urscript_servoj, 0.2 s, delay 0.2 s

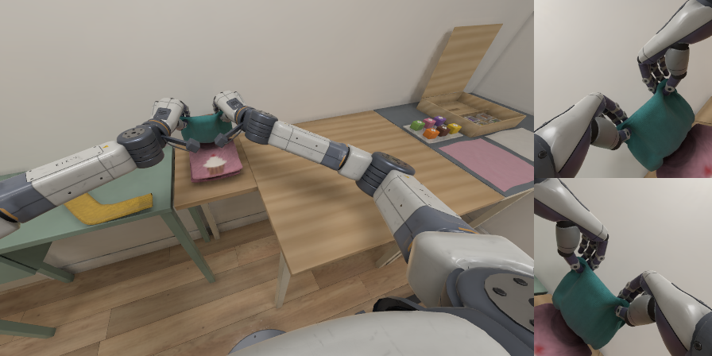R joints 66 32 -63 96 4 -41 55, 734 -62 186, 74 17 -65, 59 31 74, 3, tips 17 39 124, 22 58 126, 4 56 126, -12 50 122, -28 52 109. L joints 83 34 -88 95 0 -42 79, 733 52 187, 74 -16 -65, -59 32 -74, 5, tips 16 -39 124, 21 -59 125, 4 -58 125, -13 -53 122, -28 -54 109. Torso joints 580. Base. Head -18 46. Camera 126 -25 492, 66 -22 -72, -31 -95 0
servoj([1.1480, 0.5615, -1.1081, 1.6682, 0.0753, -0.7183, 0.9668]) # right
rq_move(247) # right
set_thumb([0.017, 0.039, 0.124]) # right
set_index([0.022, 0.058, 0.126]) # right
set_middle([0.004, 0.056, 0.126]) # right
set_ring([-0.012, 0.050, 0.122]) # right
set_little([-0.028, 0.052, 0.109]) # right
servoj([1.4535, 0.6015, -1.5312, 1.6627, -0.0066, -0.7303, 1.3729]) # left
rq_move(242) # left
set_thumb([0.016, -0.039, 0.124]) # left
set_index([0.021, -0.059, 0.125]) # left
set_middle([0.004, -0.058, 0.125]) # left
set_ring([-0.013, -0.053, 0.122]) # left
set_little([-0.028, -0.054, 0.109]) # left
set_torso([0.580])
set_base([0.000, 0.000, 0.0000])
set_head([-0.3149, 0.8028])

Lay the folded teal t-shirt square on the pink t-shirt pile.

servoj([1.1099, 0.5826, -1.1049, 1.7288, 0.0567, -0.7512, 0.9773]) # right
rq_move(255) # right
set_thumb([0.016, 0.048, 0.121]) # right
set_index([0.021, 0.050, 0.124]) # right
set_middle([0.004, 0.053, 0.124]) # right
set_ring([-0.012, 0.050, 0.121]) # right
servoj([1.4195, 0.6223, -1.5271, 1.7245, -0.0353, -0.7715, 1.3805]) # left
rq_move(255) # left
set_thumb([0.016, -0.044, 0.122]) # left
set_index([0.021, -0.054, 0.124]) # left
set_middle([0.004, -0.055, 0.124]) # left
set_ring([-0.013, -0.052, 0.122]) # left
set_base([0.000, 0.000, 0.0001])
set_head([-0.3119, 0.8032])
